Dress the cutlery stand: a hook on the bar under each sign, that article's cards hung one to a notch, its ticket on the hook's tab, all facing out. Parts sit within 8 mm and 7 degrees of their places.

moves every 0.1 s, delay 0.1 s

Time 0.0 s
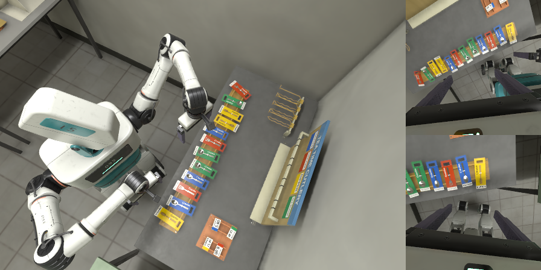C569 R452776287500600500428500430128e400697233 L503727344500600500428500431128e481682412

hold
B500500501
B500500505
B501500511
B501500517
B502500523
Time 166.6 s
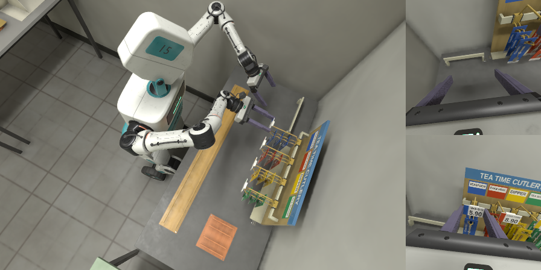C569 R597754363589519460459498409060e510706330 L607776416563570468455500411128e530723504

R501501500500500501513
hold
hold
hold
hold
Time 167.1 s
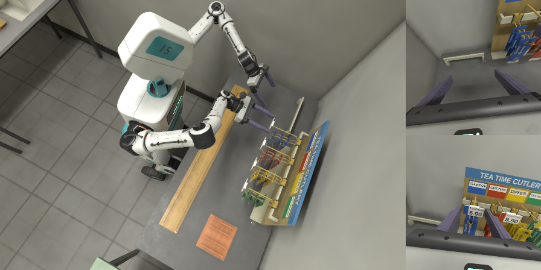C569 R597754363589520459459497409073e510706330 L607776416563571468455500411128e530723504

hold
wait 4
R498500501
R494500502
R488501503501500501500
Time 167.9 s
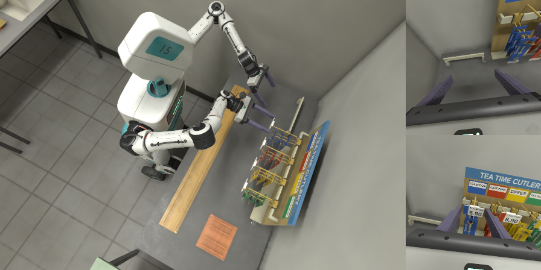C569 R597754363589520460459498409073e510706330 L607776416563571468455500411128e530723504

R482503501502500504500
R476506493503501506500
R473509482504501508500e493490478
R473513471505501510500e490490468
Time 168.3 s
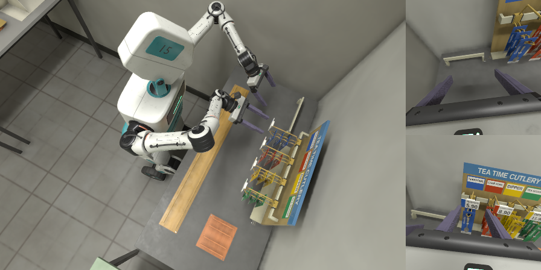C569 R588756362588527460459498409073e509704326 L607776416563570468455500411128e530723504

R473515462505502511500e488493458
R473516456505502511500e485496453
R474516455505502511500e481497452
R473517455505502511500e477499452
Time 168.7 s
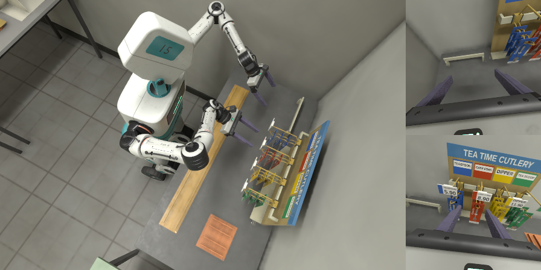C569 R575763345581544462458499409073e503701309 L607776416563570468455500411128e530723505

R473517456505502511500e473501453
R473516456505502511540e468503453
R473515456505501511540e464506454
R475515458505501510540e463507459
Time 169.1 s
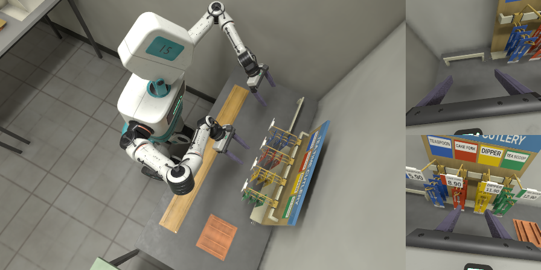C569 R563770326572559464456499410073e491701288 L607776416563571468455500411128e530723505

R477514463505502509540e465508466
R482510472504502507540e472507476
R488507482502501505539
R494504490
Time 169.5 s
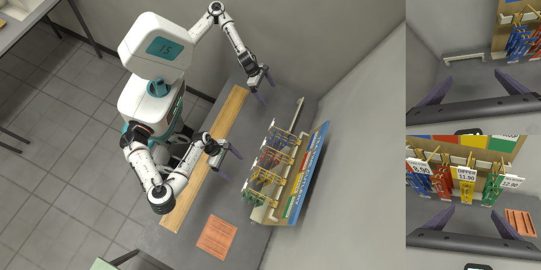C569 R554775312564570468455500411113e475704273 L607776416563570468455500411128e530723505

R498501496500500501500
hold
hold
hold
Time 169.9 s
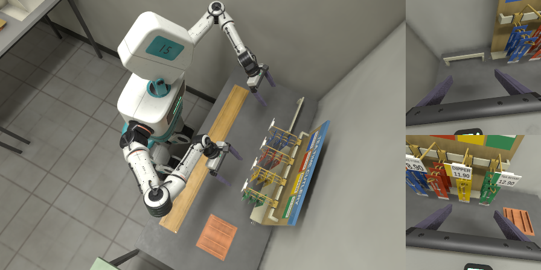C569 R553776310563571468455500411128e472705271 L607776416563571468455500411128e530722504

hold
hold
hold
hold
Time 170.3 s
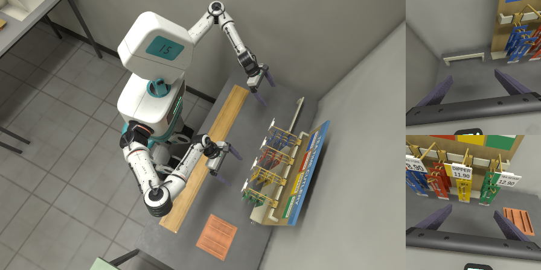C569 R553775310563571468455500411128e472705271 L607776416563571468455500411128e530722504

hold
hold
hold
hold
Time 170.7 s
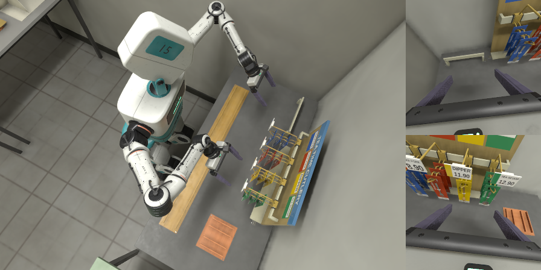C569 R553775310563571468455500411128e472705271 L607776416563571468455500411128e530722504

done
